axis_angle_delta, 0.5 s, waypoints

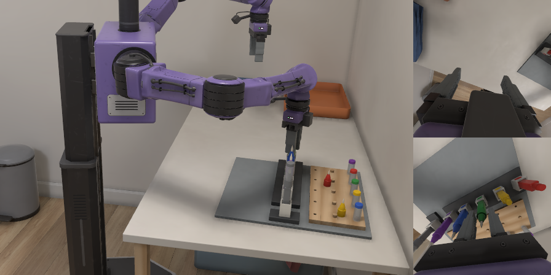R 533 -220 932, 0 0 -100, 58 82 0, 29. L 501 241 1102, 0 0 -100, 0 -100 0, 94. Base. Camera 115 -1522 1506, 11 92 -38, 99 -11 4

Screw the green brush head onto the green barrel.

right position: -0.1 0.0 0.0; rotation: 0.00 -0.01 -1.00 11.7; gripper: 0.0
left position: -0.1 0.0 0.0
